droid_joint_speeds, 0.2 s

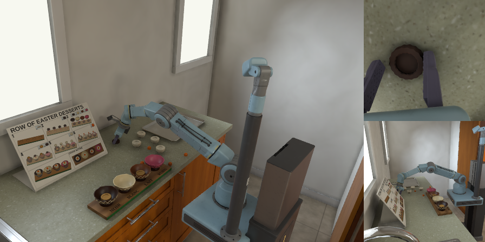R joints -15 61 -27 57 33 60 106, 799 94 21, 34 25 -91, 59 -81 0, 53. Torso joints 511. Base. Camera -422 1034 884, 56 -71 -43, -76 -64 7

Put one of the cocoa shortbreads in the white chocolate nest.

[0.00, 0.00, 0.00, 0.01, 0.01, -0.01, 0.00, 0.26, 0.000, 0.000, 0.000, 0.00]
